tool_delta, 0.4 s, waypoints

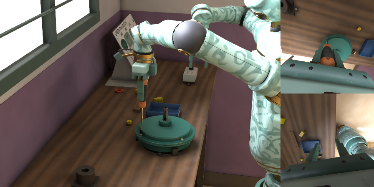R 250 610 1857, 0 100 0, 100 0 -4, 52. L 13 594 1472, -2 100 -2, 26 2 97, 32. Base. Camera 801, 0 37 93, 100 -1 0

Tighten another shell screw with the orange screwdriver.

R500500500 L501498505500500400490 B500500500
